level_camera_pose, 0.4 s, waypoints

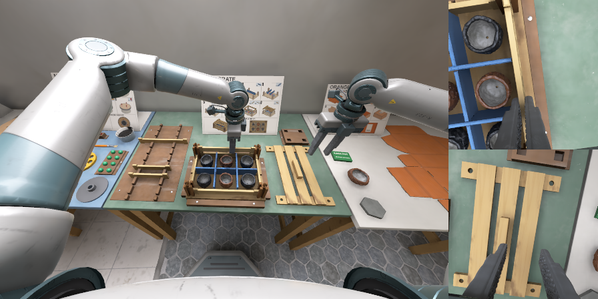R 369 445 377, 0 100 0, 100 0 -3, 50. L 34 503 438, -1 100 0, 3 0 100, 7. Base. Head 0 49. Camera 583, 0 75 66, 100 0 0
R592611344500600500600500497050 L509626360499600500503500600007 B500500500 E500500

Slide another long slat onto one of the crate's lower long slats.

L509626360499600500503500600022
